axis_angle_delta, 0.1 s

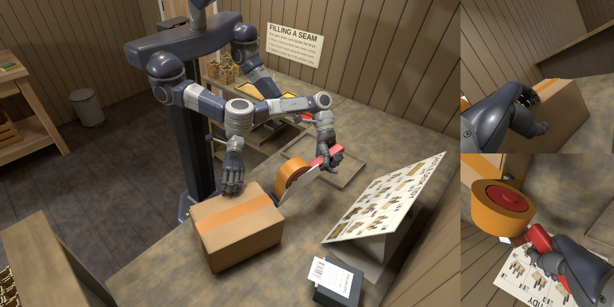R 678 -24 243, 88 -47 -10, -15 -8 -99, 0, tips 44 72 88, 22 55 124, 7 28 79, -9 27 78, -19 29 76. L 398 -271 142, 24 -55 -80, -61 55 -57, 48, tips 15 -15 125, 21 -78 125, 3 -79 125, -13 -79 121, -27 -81 109. Base. Camera 833 -681 862, -52 53 -67, 74 68 -3

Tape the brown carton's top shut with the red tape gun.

right position: -0.1 -0.1 0.0; rotation: -0.86 0.51 0.00 3.2; thumb: -0.3 1.4 -2.1; index: 0.0 -0.2 -0.1; middle: -0.1 0.0 -0.5; ring: -0.1 -0.1 -0.6; little: 0.2 -0.1 -0.6
left position: 0.0 0.1 -1.2; rotation: 0.53 0.82 0.22 2.3; gripper: 3.4; index: 0.0 0.0 0.0; middle: 0.0 1.7 -0.3; ring: 0.0 0.1 0.0; little: 0.0 0.0 0.0
base: 0.0 0.0 0.0
